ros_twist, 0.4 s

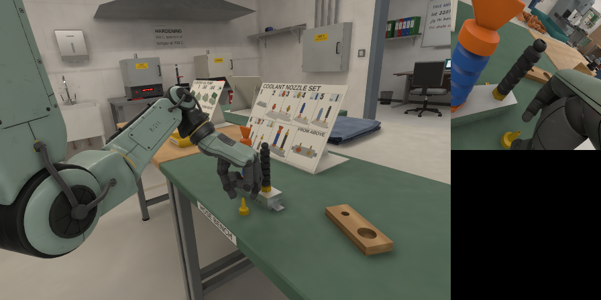R 461 67 899, 3 -7 -100, 50 -86 8, 18, tips 19 30 149, 20 82 150, 8 52 89, -13 48 79. Camera 92 -330 1200, 60 73 -33, 75 -65 -8

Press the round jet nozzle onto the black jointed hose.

twist: {linear: {x: 0.000, y: 0.000, z: -0.061}, angular: {x: 0.02, y: 0.00, z: 0.00}}
gripper: {position: 0.018}
thumb: {thumb_x: 0.000, thumb_y: 0.000, thumb_z: 0.000}
index: {index_x: 0.000, index_y: 0.000, index_z: 0.000}
middle: {middle_x: 0.000, middle_y: 0.000, middle_z: 0.000}
ring: {ring_x: 0.000, ring_y: 0.000, ring_z: 0.000}
